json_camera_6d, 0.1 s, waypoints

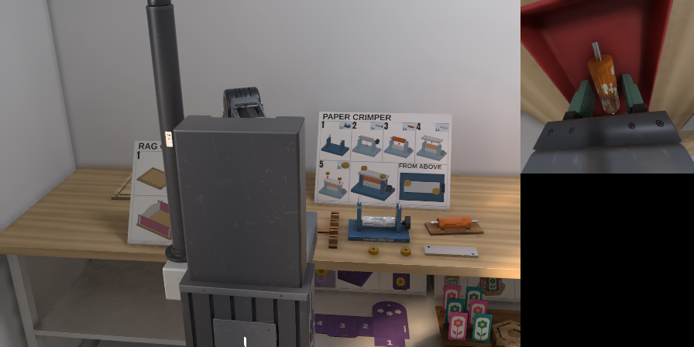R -89 43 1964, 5 93 37, -18 38 -91, 46. Base. Camera 799, -4 -93 -37
{"arm": {"position": [-0.089, 0.043, 1.964], "rotation": [0.982, 0.027, -0.187, -0.183, 0.377, -0.908], "gripper": 0.046}, "base": [0.000, 0.000, 0.000]}

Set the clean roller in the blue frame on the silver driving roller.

{"arm": {"position": [-0.091, 0.021, 1.955], "rotation": [0.982, 0.026, -0.187, -0.183, 0.368, -0.911], "gripper": 0.046}, "base": [0.000, 0.000, 0.000]}
